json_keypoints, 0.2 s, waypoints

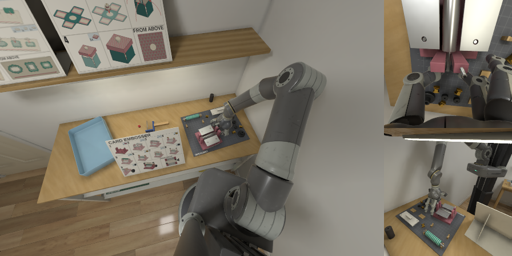R 538 145 63, -4 4 -100, 72 69 0, 7, tips 0 -16 175, 30 95 176, 0 14 178, -30 95 176. Base. Head 20 61. Camera 1 179 977, 46 17 -87, 35 -94 0
{"arm": {"points": [542.6, 140.8, 183.3, 528.3, 135.9, 63.5, 547.8, 154.4, 63.5], "thumb": [0.0, -15.9, 175.0], "index": [30.3, 94.9, 176.1], "middle": [0.0, 14.2, 178.3], "ring": [-30.3, 95.0, 176.3]}, "base": [0.0, 0.0, 0.000], "head": [0.353, 1.058]}

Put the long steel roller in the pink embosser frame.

{"arm": {"points": [542.3, 140.8, 180.7, 526.2, 134.2, 60.9, 548.9, 155.9, 60.8], "thumb": [0.0, -19.0, 175.0], "index": [30.3, 94.6, 176.1], "middle": [0.0, 17.2, 178.3], "ring": [-30.3, 94.9, 176.4]}}
